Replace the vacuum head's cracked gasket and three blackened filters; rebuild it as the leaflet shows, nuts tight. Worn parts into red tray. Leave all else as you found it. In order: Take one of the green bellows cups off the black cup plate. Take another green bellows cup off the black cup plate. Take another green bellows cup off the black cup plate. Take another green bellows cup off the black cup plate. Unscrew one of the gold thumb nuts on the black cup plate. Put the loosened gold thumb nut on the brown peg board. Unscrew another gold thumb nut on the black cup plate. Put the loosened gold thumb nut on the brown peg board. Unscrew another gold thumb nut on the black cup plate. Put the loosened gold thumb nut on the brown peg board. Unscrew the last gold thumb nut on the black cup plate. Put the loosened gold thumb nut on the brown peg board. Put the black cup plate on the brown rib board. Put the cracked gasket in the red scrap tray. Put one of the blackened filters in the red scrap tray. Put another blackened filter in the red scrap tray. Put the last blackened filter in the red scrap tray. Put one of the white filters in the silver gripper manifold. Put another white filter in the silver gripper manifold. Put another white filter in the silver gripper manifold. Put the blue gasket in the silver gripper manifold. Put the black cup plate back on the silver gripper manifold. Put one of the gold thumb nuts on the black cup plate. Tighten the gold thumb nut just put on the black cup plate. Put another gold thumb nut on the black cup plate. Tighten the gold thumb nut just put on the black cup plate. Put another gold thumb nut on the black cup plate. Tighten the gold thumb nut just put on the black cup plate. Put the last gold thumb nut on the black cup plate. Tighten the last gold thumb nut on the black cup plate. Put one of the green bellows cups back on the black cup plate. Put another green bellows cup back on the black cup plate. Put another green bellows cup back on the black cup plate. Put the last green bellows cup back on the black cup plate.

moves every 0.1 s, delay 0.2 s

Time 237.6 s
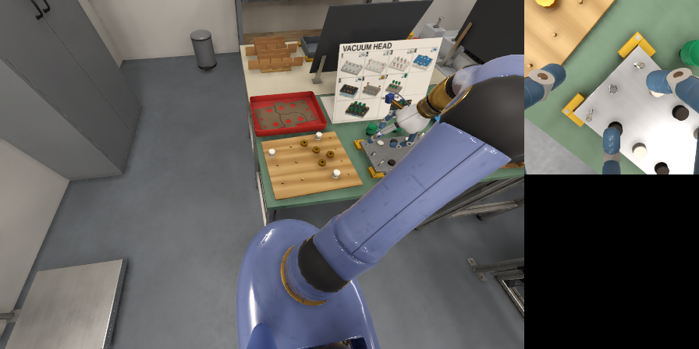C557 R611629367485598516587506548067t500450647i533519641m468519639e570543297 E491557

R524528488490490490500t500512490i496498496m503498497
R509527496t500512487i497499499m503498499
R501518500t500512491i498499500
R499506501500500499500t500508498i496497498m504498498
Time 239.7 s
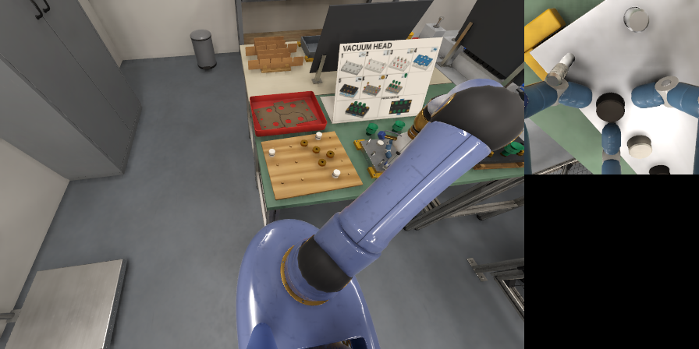C557 R622654361500600500579500562034t500475633i522513633m478512633e577552306 E491557

Rt500503500i496498500m504497500
Rt500503500i496498500m504497500
Rt500503500i496497500m504497500
Rt500499500i498499500m501500500
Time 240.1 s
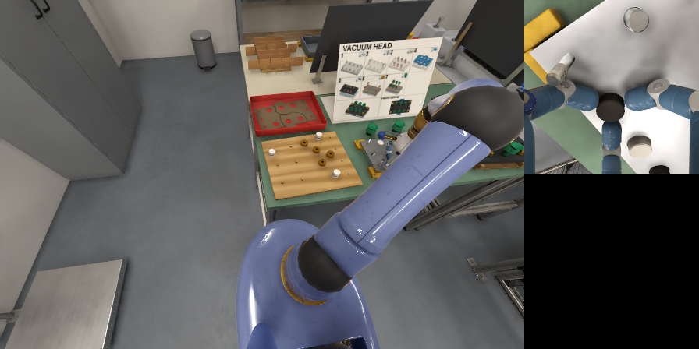C557 R622654361500600500579500562023t500480633i517510633m483509633e577552306 E491557

Rt500501499i497498498m503499498
Rt500503497i495497496m505497496
hold
hold
R500487500
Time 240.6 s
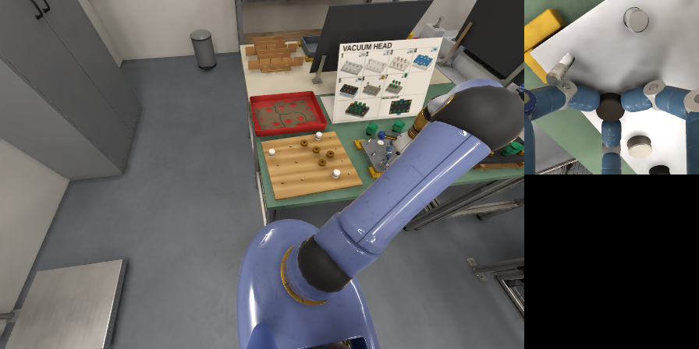C557 R622654361500600500579500562020t500481632i515508632m485508632e577552306 E491557

R498473501
R489462506
R478460513
R464473522500500500500
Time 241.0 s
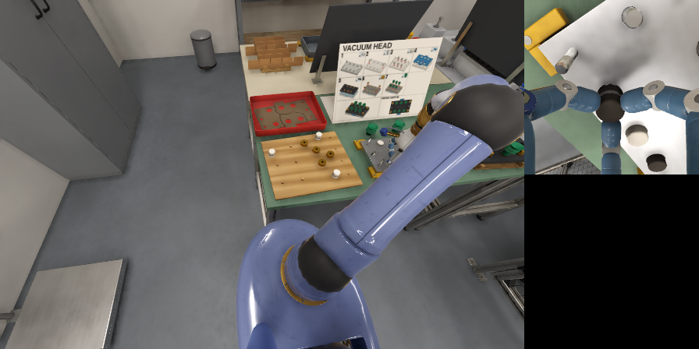C557 R621647361500600500579500562019t500481632i515508632m485508632e574548304 E491557

R453491528501500500500
R448499532502500501500
R447500532503499501500
R447500532503499501500
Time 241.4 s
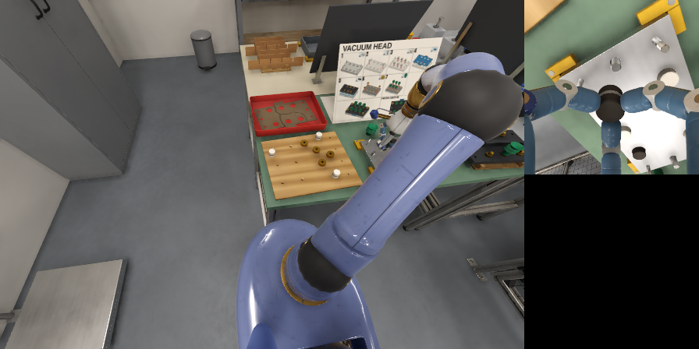C557 R605638371500600501579499562019t500481632i515508632m485508632e565545306 E491557

R448499531503500501500
R447499531503500501500
R447500532503500501500e487503513
R447500532503500501500e487505515
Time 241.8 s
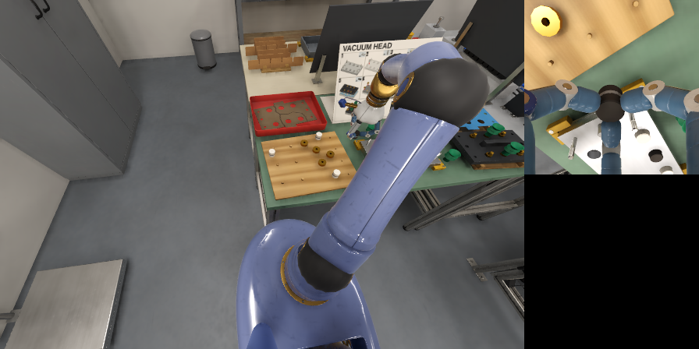C557 R582638385499600505579497562019t500481632i515508632m485508632e557544311 E491557

R448500531503500501500e485507517
R447500531503500500500e483508517
R448500531503500500500
R447500532504500501500
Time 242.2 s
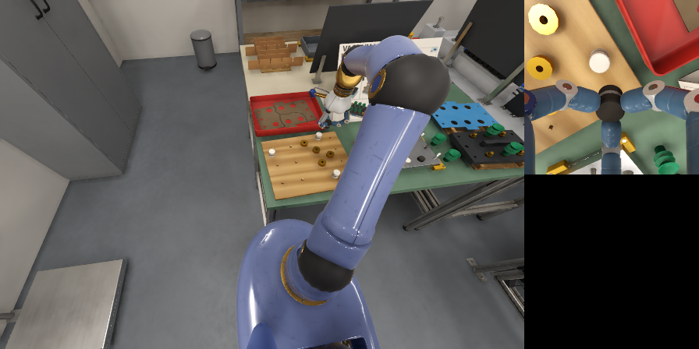C557 R559638399499600509579496562019t500481632i515508632m485508632e551548319 E491557

R447500532504500501500
R448499531503500501500
R449500531503500501500
R449504531
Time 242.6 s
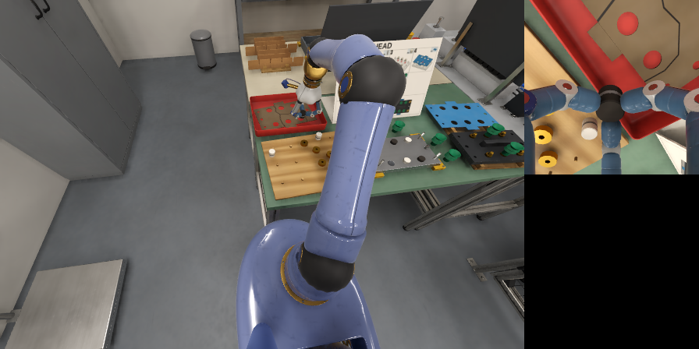C557 R536638413498599513579493561019t500481632i515508632m485508632e541554328 E491557

R453510529502500500500
R467524520
R483536510
R495534504
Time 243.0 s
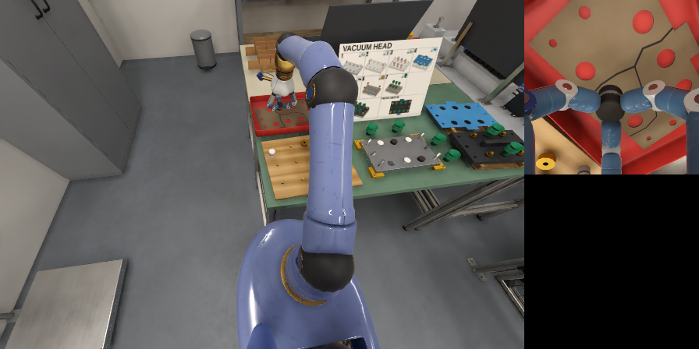C557 R515641426498599515579492561019t500481632i515508632m485508632e531566338 E491557

R499525501
R500513500
R501504500
hold
